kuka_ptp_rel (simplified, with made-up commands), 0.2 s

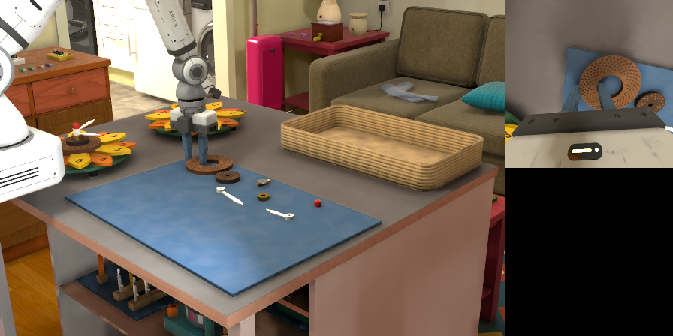R joints 18 43 117 -1 20 -30, 500 -145 26, 0 -1 -100, 21 -98 1, 34. Torso joints 546. Base. Camera -577 -1378 625, 67 65 -36, 69 -73 -2

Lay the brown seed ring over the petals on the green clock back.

PTP_REL {A1 0.02, A2 -0.32, A3 0.04, A4 0.03, A5 0.27, A6 -0.05}
GRIP(0.3)
